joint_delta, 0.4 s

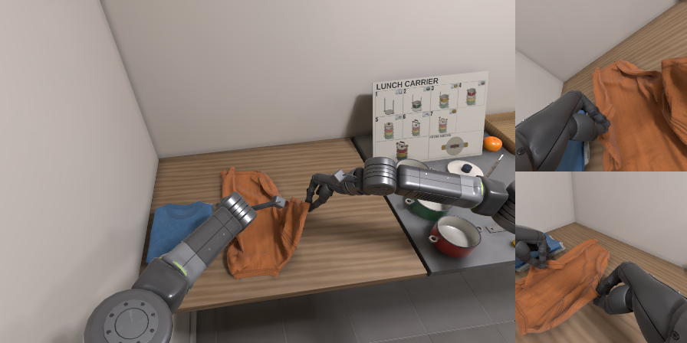R joints 87 28 -79 91 60 -57 72, 599 5 119, -3 47 -88, 100 6 0, 0, tips 14 39 125, 22 47 125, 7 48 126, -10 43 56, -22 42 51. L joints 115 38 -122 89 71 -44 61, 631 197 87, 4 -4 -100, -100 6 -4, 0, tips 14 -41 125, 22 -45 124, 7 -53 126, -10 -43 56, -22 -42 51. Torso joints 221. Base. Camera 137 284 764, 69 -20 -69, -32 -95 -4

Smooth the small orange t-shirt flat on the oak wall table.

Rt503525490i498490496m497490494r500500500l500500500 L511523515491555505426500t503477491i498506498m498511494r500500500l501501501
